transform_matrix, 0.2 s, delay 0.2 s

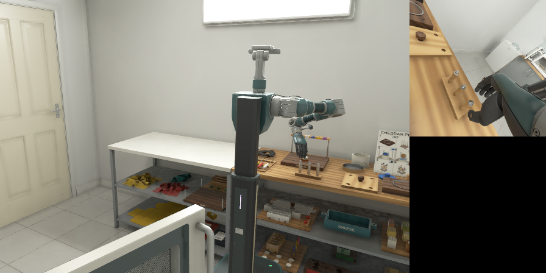R 379 -198 936, -5 -4 -100, -83 -56 7, 46, tips 15 17 125, 21 77 126, 4 77 126, -12 78 122, -27 80 109. Base. Camera -1619 -612 1523, 84 48 -23, 50 -87 1
matrix: 0.559 -0.827 -0.052 0.379 -0.829 -0.558 -0.043 -0.198 0.006 0.068 -0.998 0.936; gripper: 0.046; thumb: 0.015 0.017 0.125; index: 0.021 0.077 0.126; middle: 0.004 0.077 0.126; ring: -0.012 0.078 0.122; little: -0.027 0.080 0.109
base: 0.000 0.000 0.000

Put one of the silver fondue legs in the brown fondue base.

matrix: 0.508 -0.860 -0.056 0.369 -0.862 -0.506 -0.039 -0.198 0.005 0.068 -0.998 0.924
